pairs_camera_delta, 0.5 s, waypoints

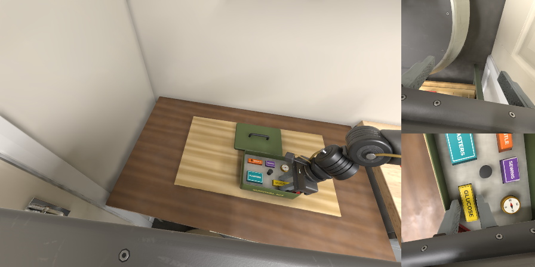R 301 180 648, -31 50 81, 20 -80 56, 29. L -270 642 886, 1 50 87, -94 -28 17, 110. Camera 1519, 0 -57 -82

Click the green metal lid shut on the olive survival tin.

R: position x=-8 y=-82 z=+7 rotation rx=+5.8 ry=+5.4 rz=-2.7 grip=-4 | L: position x=+0 y=+0 z=+0
